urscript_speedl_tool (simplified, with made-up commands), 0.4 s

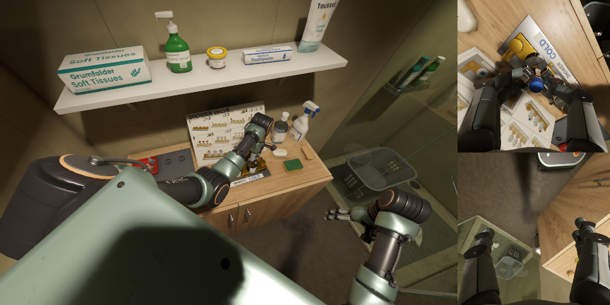R 434 648 136, 0 100 0, -85 0 53, 126, tips 0 -75 146, 12 74 147, -12 74 147. L 128 688 465, 0 100 0, -45 0 -89, 28, tips 0 23 145, 12 -23 146, -12 -23 146. Base. Head 32 54. Camera 1661, 0 81 59, 100 0 0

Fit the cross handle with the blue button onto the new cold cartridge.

right: speedl(in_tool([0.000, 0.000, 0.000, 0.00, 0.00, 0.00]), a=5)
right: rq_move(0)
right: set_thumb([0.000, 0.000, 0.000])
right: set_index([0.000, 0.000, 0.000])
right: set_middle([0.000, 0.000, 0.000])
left: speedl(in_tool([-0.005, 0.000, 0.056, 0.00, 0.00, 0.00]), a=5)
left: rq_move(227)
left: set_thumb([0.000, 0.000, 0.000])
left: set_index([0.000, 0.002, -0.002])
left: set_middle([0.000, 0.000, 0.000])
set_base([0.000, 0.000, 0.000])
set_head([0.00, 0.00])
